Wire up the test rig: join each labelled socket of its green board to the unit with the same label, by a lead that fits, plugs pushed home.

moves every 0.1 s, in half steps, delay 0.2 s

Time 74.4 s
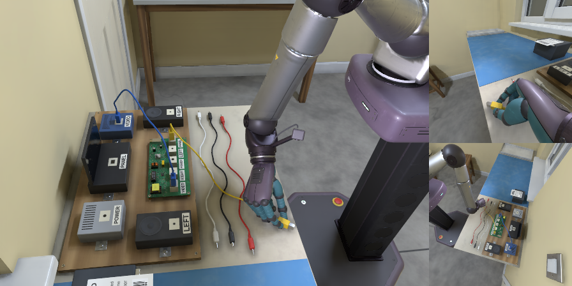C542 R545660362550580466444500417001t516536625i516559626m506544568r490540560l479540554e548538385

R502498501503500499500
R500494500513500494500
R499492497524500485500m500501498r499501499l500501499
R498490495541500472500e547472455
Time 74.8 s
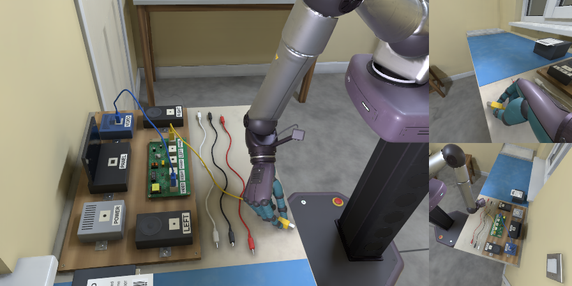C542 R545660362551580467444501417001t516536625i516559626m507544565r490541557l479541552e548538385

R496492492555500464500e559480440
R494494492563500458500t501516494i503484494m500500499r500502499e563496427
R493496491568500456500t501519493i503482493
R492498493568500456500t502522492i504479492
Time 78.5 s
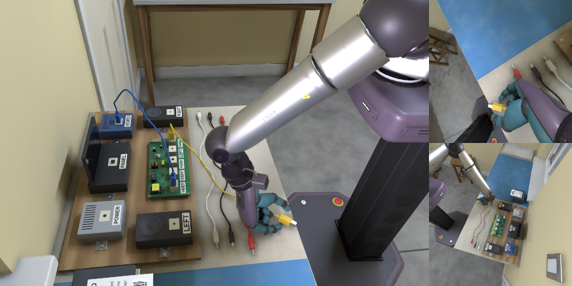C542 R544656361584552516463576446020t515523624i515574625m506543574r490541566l478539559e565543363

R484476528436500544500i500499500
R481480531433500547500i502489500
R479486531437500546500i502488500
R480488527443500542500i502490500
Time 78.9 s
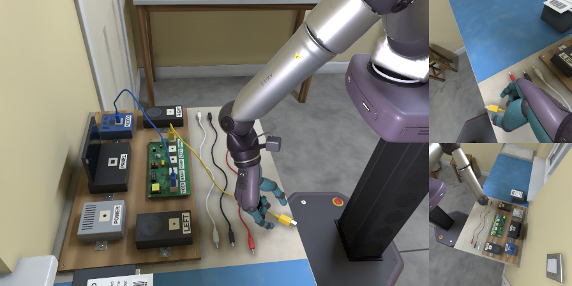C542 R542653363571571496451545426025t515523624i513582625m506543574r490541566l478539559e561532373

R486492523453500532500
R490494518464500524500
R494496513478500516500
hold
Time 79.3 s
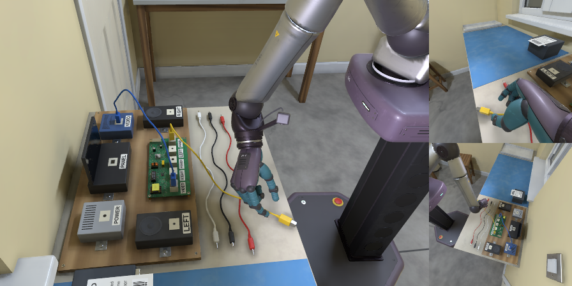C542 R538652367553580472444508417019t515523624i516571626m506543574r490541566l478539559e552529388

R501498503i499500500
hold
hold
hold
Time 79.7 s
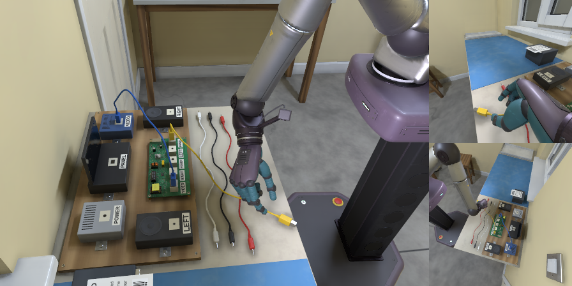C542 R537652367549580466444500417019t515523624i515571626m506543574r490541566l478539559e549530392

R509504499t500502500i500497500
R518508496500498500500t500507499i501492499r500500499
R534516488500496500500t500504500i500495500r500499500
R544522483500494500500t500509498i501490498r500500499
R546526482500494500500t500498500i499500500r500500501e502520477
R541530485500494500500t499499500e497526478
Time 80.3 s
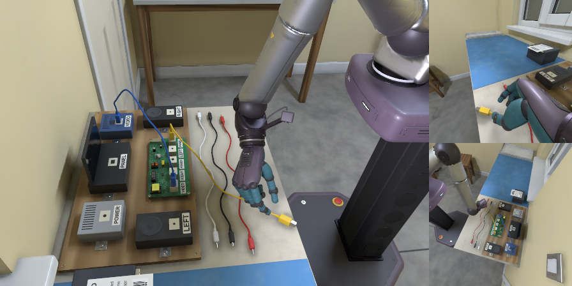C542 R539653366550580467445500417011t515528624i516566625m506543574r490540566l478539559e549531391

R530530492t500497501e496526482
R518526496t500499501
R509520499
R504514499
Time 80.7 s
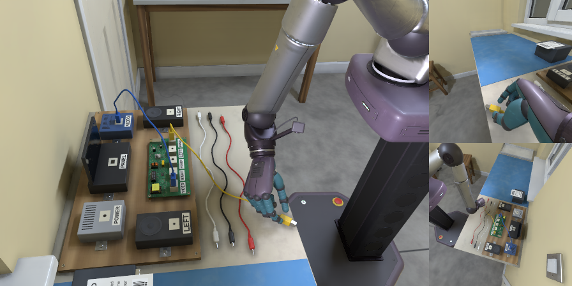C542 R546658364551580469448500415011t515528624i515565625m506543574r490540566l478539559e548534388

hold
hold
R501502503
hold
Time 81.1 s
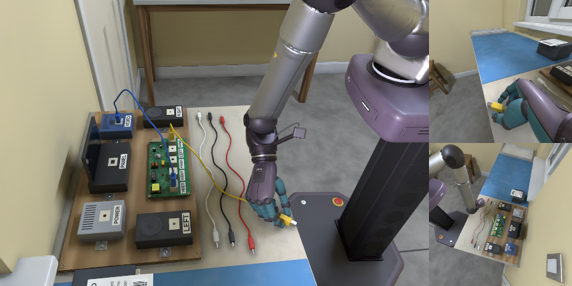C542 R547661363551580469448500415012t516528625i515565625m506543574r490540566l478539559e547537387

Ri500501500
Rt498500500
hold
R501498503
Rt497500500i499502501
Ri500501501
hold
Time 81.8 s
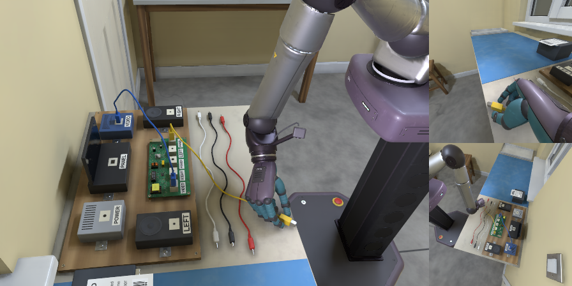C542 R547661363551580469448500415012t516528625i515565625m506543574r490540566l478539559e547537387

hold
Ri500499499
hold
Rt498505500i500493500
Rt500505500i500496500
Rt500506500i500495500
Rt500506500i501494500
